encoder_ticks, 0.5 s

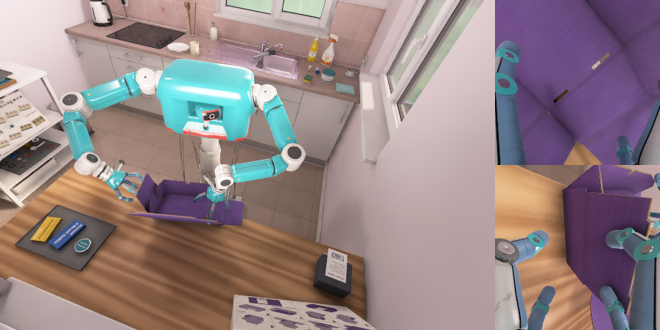R joints 52 67 -66 94 126 -54 -32, 442 -225 967, -5 73 -69, 68 53 51, 78, tips 0 -46 123, 46 0 123, 0 46 123, -46 0 123. L joints 62 40 -71 101 75 -71 74, 428 95 917, 1 -25 -97, -100 -7 1, 126, tips 0 105 99, 76 0 122, 0 -103 101, -77 0 121. Torso joints 533. Base. Camera 1042 236 1840, -69 0 -72, -10 99 10
2635,2807,1298,3123,3486,1430,1681,78,0,-46,123,46,0,123,0,46,123,-46,0,123,2750,2505,1241,3192,2902,1246,2892,126,0,105,99,76,0,122,0,-103,101,-77,0,121,533,0,0,2048

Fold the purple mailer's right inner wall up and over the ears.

2690,2767,1260,3173,3410,1478,1807,87,0,-49,123,50,0,123,0,51,123,-50,0,123,2753,2506,1243,3193,2904,1243,2892,126,0,92,112,47,0,129,0,-83,118,-47,0,128,533,0,0,2048
